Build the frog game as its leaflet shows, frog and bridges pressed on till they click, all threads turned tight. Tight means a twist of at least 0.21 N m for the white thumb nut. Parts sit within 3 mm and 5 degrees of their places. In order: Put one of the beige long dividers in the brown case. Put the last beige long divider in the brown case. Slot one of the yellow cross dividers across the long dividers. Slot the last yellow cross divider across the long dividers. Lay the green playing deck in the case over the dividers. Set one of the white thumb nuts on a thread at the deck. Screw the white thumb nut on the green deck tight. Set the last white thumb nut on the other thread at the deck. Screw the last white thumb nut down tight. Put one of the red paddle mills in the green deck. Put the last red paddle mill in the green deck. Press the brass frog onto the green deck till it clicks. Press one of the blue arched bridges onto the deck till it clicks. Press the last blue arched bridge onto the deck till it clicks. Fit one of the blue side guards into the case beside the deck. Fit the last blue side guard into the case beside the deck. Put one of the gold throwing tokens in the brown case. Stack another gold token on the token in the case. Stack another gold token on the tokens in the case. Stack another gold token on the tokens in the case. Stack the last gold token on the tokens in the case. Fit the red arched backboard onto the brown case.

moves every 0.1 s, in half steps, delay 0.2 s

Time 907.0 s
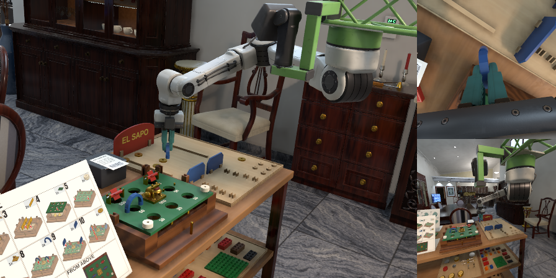C521 R475647609500600500599500510011e550560640

R513480417498536499500
R512484419498536499500e476488482
R513486417500536500500e472486477
R515492418500536500500e468490472
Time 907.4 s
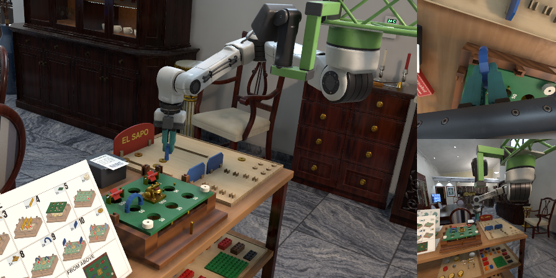C521 R477642591500600500599500484011e545557636

R515500418500534500500e468500472
R512508419500534500500e466508471
R511524428498532499500e466520471
R509538440498526499500e469524473
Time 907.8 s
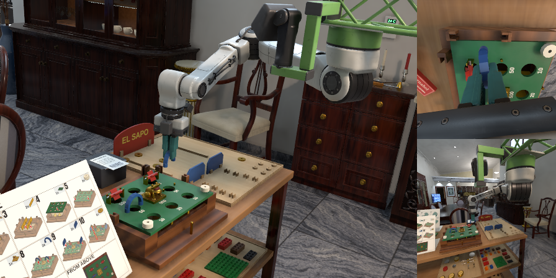C521 R479642573500600500591500459011e538557630

R506542462500516500500
R504538481500508500500
R500522496
R500508500
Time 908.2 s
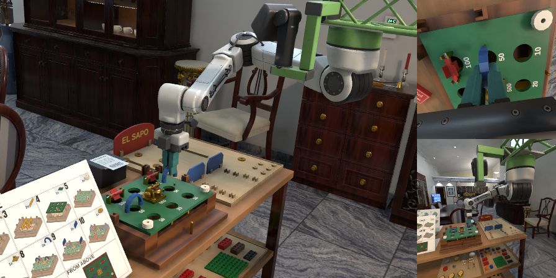C521 R480650564500600500585500447011e533562626

hold
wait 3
R500500500
R500504500
R500508500
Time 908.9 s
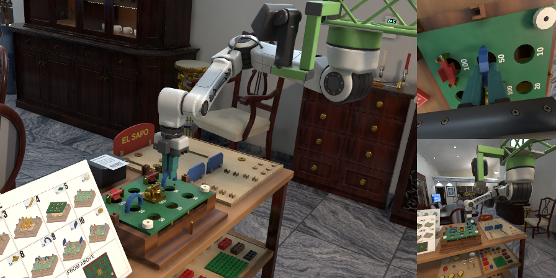C521 R480651564500600500584500446011e533563626

R500510500
R500510500
R500510500
R501508498
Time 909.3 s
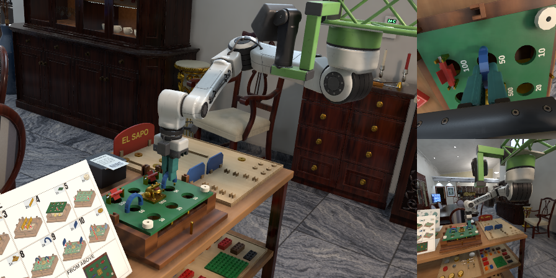C521 R480653564500600500584500446011e532565626

R501508498
R502508501
hold
hold
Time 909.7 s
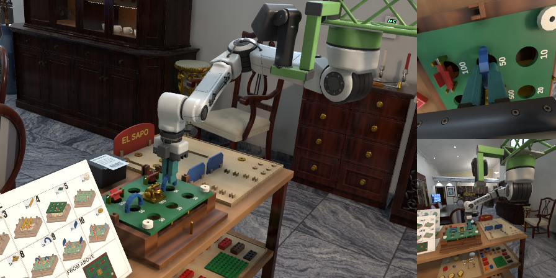C521 R480655564500600500584500446011e532566626

R500500500
hold
R500504500
R500508500
R500512500
R500518500
R500522500
